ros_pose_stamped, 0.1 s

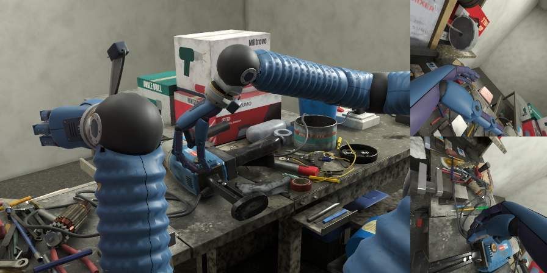R 622 164 136, -3 -6 -100, 72 69 -7, 14, tips 15 25 144, 23 54 142, 6 56 143, -9 36 58. L 597 399 313, 78 -61 -17, -59 -80 15, 116, tips 15 27 139, 23 -111 142, 6 -111 142, -11 -111 137. Camera -88 666 510, 76 -56 -33, -60 -80 -4
right_pose: {position: {x: 0.6217, y: 0.1641, z: 0.1361}, orientation: {x: -0.393, y: -0.919, z: 0.035, w: 0.001}}
right_gripper: {position: 0.0144}
right_thumb: {thumb_x: 0.0146, thumb_y: 0.0255, thumb_z: 0.1443}
right_index: {index_x: 0.0232, index_y: 0.0540, index_z: 0.1415}
right_middle: {middle_x: 0.0064, middle_y: 0.0558, middle_z: 0.1427}
right_ring: {ring_x: -0.0089, ring_y: 0.0360, ring_z: 0.0579}
left_pose: {position: {x: 0.5968, y: 0.3986, z: 0.3133}, orientation: {x: 0.740, y: -0.194, z: 0.591, w: 0.255}}
left_gripper: {position: 0.1162}
left_thumb: {thumb_x: 0.0151, thumb_y: 0.0268, thumb_z: 0.1388}
left_index: {index_x: 0.0231, index_y: -0.1109, index_z: 0.1422}
left_middle: {middle_x: 0.0060, middle_y: -0.1108, middle_z: 0.1421}
left_ring: {ring_x: -0.0105, ring_y: -0.1115, ring_z: 0.1375}

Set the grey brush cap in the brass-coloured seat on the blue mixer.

right_pose: {position: {x: 0.6518, y: 0.1477, z: 0.1624}, orientation: {x: -0.357, y: -0.933, z: 0.044, w: 0.001}}
right_gripper: {position: 0.0002}
right_thumb: {thumb_x: 0.0146, thumb_y: 0.0337, thumb_z: 0.1443}
right_index: {index_x: 0.0231, index_y: 0.0521, index_z: 0.1408}
right_middle: {middle_x: 0.0061, middle_y: 0.0512, middle_z: 0.1403}
right_ring: {ring_x: -0.0088, ring_y: 0.0361, ring_z: 0.0579}
left_pose: {position: {x: 0.5967, y: 0.3986, z: 0.3133}, orientation: {x: 0.740, y: -0.194, z: 0.592, w: 0.254}}
